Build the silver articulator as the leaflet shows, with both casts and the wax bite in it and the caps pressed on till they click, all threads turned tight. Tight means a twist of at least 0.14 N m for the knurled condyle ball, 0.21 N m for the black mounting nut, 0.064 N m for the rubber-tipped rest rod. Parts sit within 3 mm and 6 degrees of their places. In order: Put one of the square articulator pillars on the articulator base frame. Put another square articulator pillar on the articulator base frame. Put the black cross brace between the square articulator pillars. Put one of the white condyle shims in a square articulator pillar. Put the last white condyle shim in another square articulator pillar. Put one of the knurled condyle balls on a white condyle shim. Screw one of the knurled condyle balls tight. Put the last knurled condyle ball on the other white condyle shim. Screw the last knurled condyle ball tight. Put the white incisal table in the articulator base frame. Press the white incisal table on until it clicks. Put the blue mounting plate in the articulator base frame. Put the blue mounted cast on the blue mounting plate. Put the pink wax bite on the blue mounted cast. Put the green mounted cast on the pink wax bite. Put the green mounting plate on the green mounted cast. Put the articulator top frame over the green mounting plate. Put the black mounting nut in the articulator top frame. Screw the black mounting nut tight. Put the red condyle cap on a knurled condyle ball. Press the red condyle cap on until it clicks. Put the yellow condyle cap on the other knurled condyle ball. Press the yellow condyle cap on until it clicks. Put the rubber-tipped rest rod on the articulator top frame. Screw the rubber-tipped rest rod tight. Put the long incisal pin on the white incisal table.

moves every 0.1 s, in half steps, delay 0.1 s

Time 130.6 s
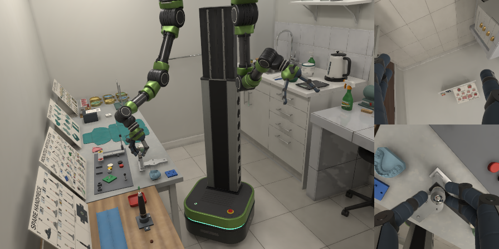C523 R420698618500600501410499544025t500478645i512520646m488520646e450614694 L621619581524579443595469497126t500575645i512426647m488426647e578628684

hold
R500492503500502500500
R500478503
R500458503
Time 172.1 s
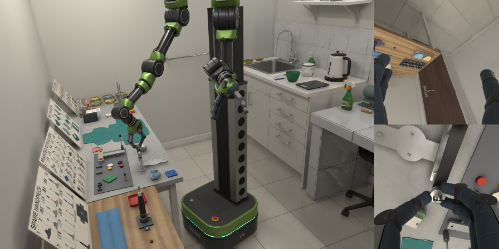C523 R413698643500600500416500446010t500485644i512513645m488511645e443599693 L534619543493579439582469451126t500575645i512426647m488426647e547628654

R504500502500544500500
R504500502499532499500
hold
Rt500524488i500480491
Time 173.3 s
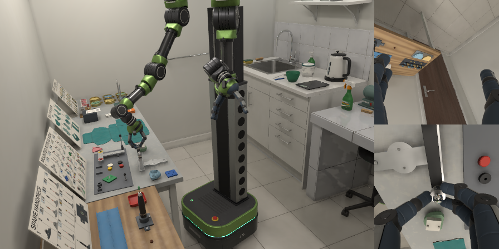C523 R413698643500600500401500486010t500485644i512513645m488511645e446606701 L534619543493579439582469451126t500575645i512426647m488426647e547628654

R503500503500528500500
hold
hold
R501500501
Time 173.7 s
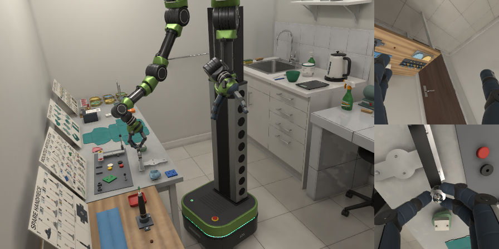C523 R414698643500600501400500498010t500485644i512514645m488511645e447608703 L534619543493579439582469451126t500575645i512426647m488426647e547628654

hold
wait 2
R501500501499512501500
R501500501499524501500
R501500501500532500500
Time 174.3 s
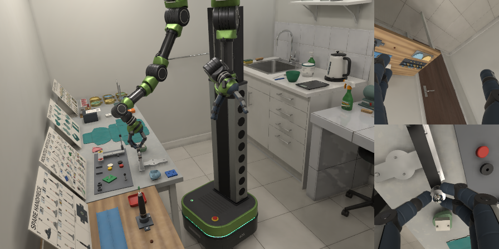C523 R414698643500600500400500503010t500485644i512514645m488511645e448609705 L534619543493579439582469451126t500575645i512426647m488426647e547628654

R501500501499534499500
R501500501499534499500
R503500503499534499500
R501500501500524500500
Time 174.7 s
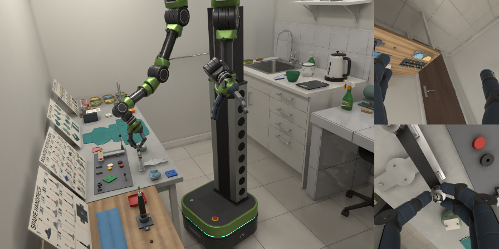C523 R414698643500600500402500522010t500485644i512514645m488511645e450612708 L534619543493579439582469451126t500575645i512426647m488426647e547628654

R501500501500514500500
hold
hold
hold
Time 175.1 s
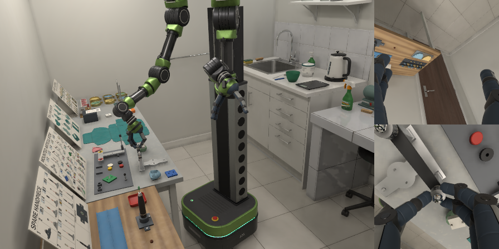C523 R414698643500600500404500527010t500485644i512514645m488511645e450612709 L534619543493579439582469451126t500575645i512426647m488426647e547628654

R501500501500512500500
R501500501500522500500
R501500501500520500500
hold
hold
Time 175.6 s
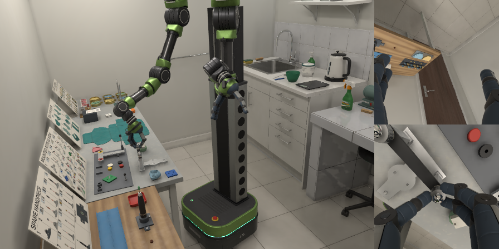C523 R414698643500600500407500536010t500485644i512514645m488511646e451614710 L534619543493579439582469451126t500575645i512426647m488426647e547628654

Rt500523489i500479490
hold
hold
R501500504500512500500
R501500504500520500500
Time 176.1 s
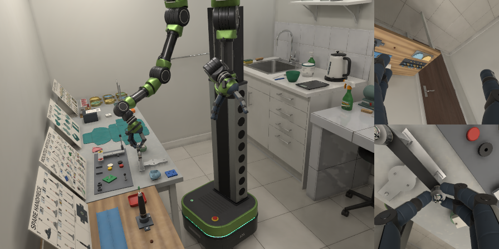C523 R414698643500600500407500538010t500485644i512513645m488511646e452614711 L534619543493579439582469451126t500575645i512426647m488426647e547628654

R500500503500518500500
hold
R501500504
hold
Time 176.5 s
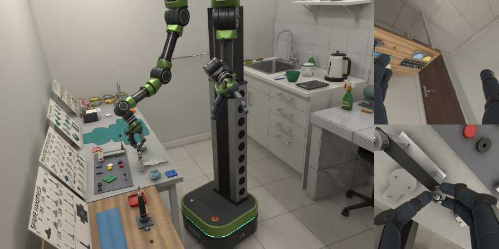C523 R414698643500600501410500544010t500485644i512513645m488512646e452615712 L534619543493579439582469451126t500575645i512426647m488426647e547628654

R501500504499502501500
hold
hold
hold
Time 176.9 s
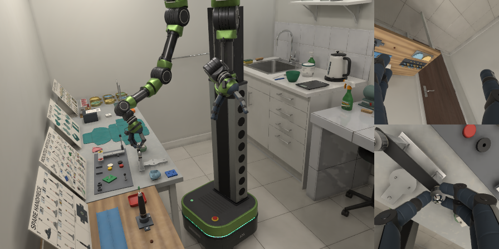C523 R414698643500600500411500545010t500485644i512513645m488512646e453615712 L534619543493579439582469451126t500575645i512426647m488426647e547628654

Rt500512495i500490496m500490496
Rt500501500i500499500m500499500
Rt500499500i500501500m500501500
Rt500498500i500503500m500503500
Rt500498500i500504500m500503500
hold
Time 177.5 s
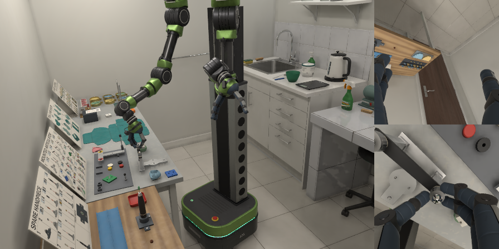C523 R414698643500600500411500545016t500482644i512515645m488514646e453615713 L534619543493579439582469451126t500575645i512426647m488426647e547628654

hold
hold
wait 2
R501470501t500492500i500508500m500510500
R500446503500496500500t500490501i500509501m500511501
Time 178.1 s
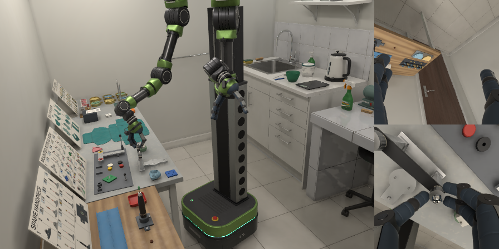C523 R414698643500600500411500545019t500481645i512517646m488516646e453615713 L534619543493579439582469451126t500575645i512426647m488426647e547628654

R496434501499468501500t500492501
R490440501496436504500i500505501m500505500
R480454499488408516500
R472464499478392529500
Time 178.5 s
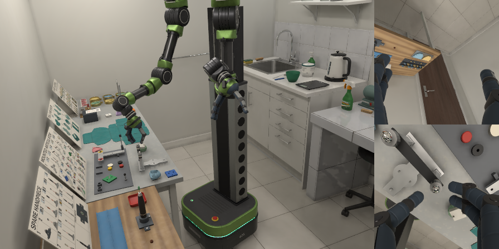C523 R413688643498600498403498524037t500472645i512526647m488526647e453615712 L534619543493579439582469451126t500575645i512426647m488426647e547628654

R467474500477384540500
R463480498480382546500
R459482497491380546500
R455484495505380544500
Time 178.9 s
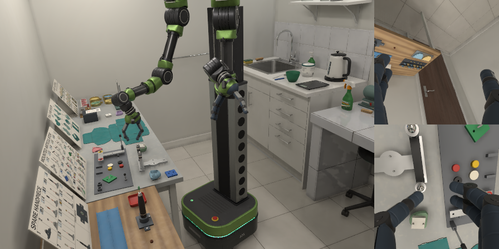C523 R406684642483596478411475461038t500472646i512527647m488527646e456617713 L534619543493579439582469451126t500575645i512426647m488426647e547628654

R449486492521380535500
R448488491534380526500
R445488488545380510500
R448488488551382499500
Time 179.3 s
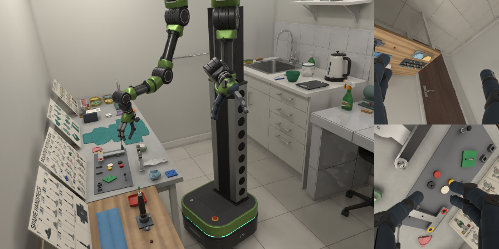C523 R397682640482595475464470411038t500472646i512527647m488527646e452611705 L534619543493579439582469451126t500575645i512426647m488426647e547628654

R451488488547390492500
R455490492542398486500
R456490494532398487500
R454490494519388494500
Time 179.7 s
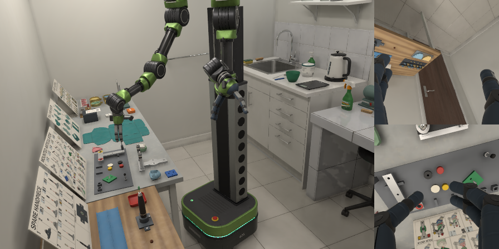C523 R389681638497600494526496403038t500472646i512527647m488527646e443595690 L534619543493579439582469451126t500575645i512426647m488426647e547628654

R449492495509378498500
R448494496503372500500
R448494496500368503500
R449496495498368504500
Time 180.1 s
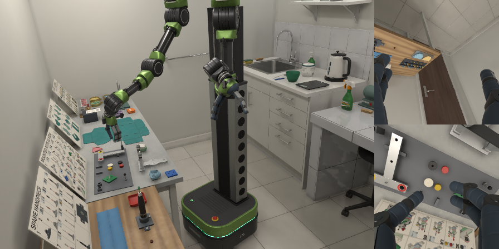C523 R381680637502600500582499443038t500472646i512527647m488527646e444600695 L534619543493579439582470451126t500575645i512426647m488426647e547628654

R452498495497370503500
R458498495497374503500
R465496497497386503500
R475496499496404504500
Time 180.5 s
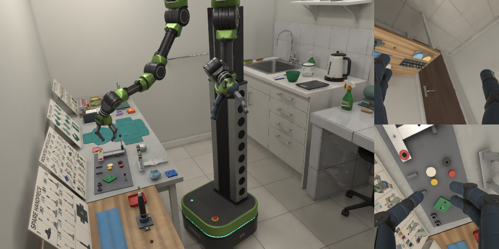C523 R373680636501600502599499515038t500472646i512527647m488527646e445606703 L534619543493579439582469451126t500575645i512426647m488426647e547628654

R483496499494430503500
R493498501496460501500
hold
hold
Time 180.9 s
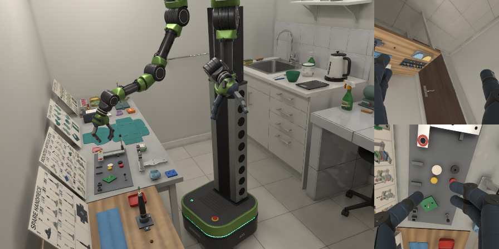C523 R370680635500600500586500551038t500472646i512527647m488527646e444608706 L534619543493579439582469451126t500575645i512426647m488426647e547628654

R501498501
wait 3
R501498504
hold
R504498504
